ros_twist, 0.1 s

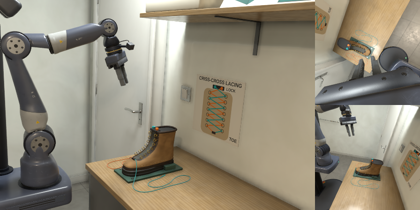R 383 -73 464, 31 -11 -94, -72 -68 -15, 22. Base. Camera -205 -1167 642, 56 80 -21, 83 -56 6

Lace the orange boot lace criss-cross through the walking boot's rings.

twist: {linear: {x: 0.194, y: 0.194, z: 0.039}, angular: {x: 0.08, y: -0.35, z: -0.86}}
gripper: {position: 0.022}
cmd_vel: {linear: {x: 0.000, y: 0.000}, angular: {z: 0.00}}
